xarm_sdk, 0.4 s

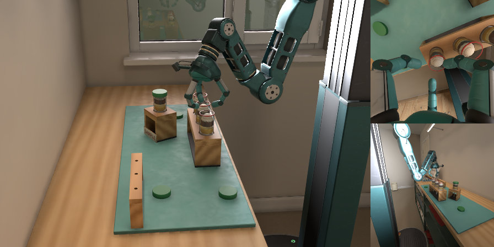R 399 95 212, 0 -1 -100, -80 -61 0, 49, tips 0 -32 137, 28 16 137, -29 17 137. Base. Camera 599 1333 703, -10 -91 -40, -99 11 0
arm.set_servo_cartesian([398.9, 94.9, 212.3, 179.8, -0.4, -52.8])
arm.set_gripper_position(281)
arm.move_thumb(0.0, -32.3, 136.9)
arm.move_index(28.5, 16.5, 137.1)
arm.move_middle(-28.6, 16.5, 137.1)
base.move(0.0, 0.0, 0.0)

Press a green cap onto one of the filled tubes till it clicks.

arm.set_servo_cartesian([399.3, 95.0, 212.2, 179.8, -0.4, -52.8])
arm.set_gripper_position(780)
arm.move_thumb(0.0, -82.3, 152.2)
arm.move_index(69.3, 39.4, 153.2)
arm.move_middle(-68.4, 39.4, 153.2)
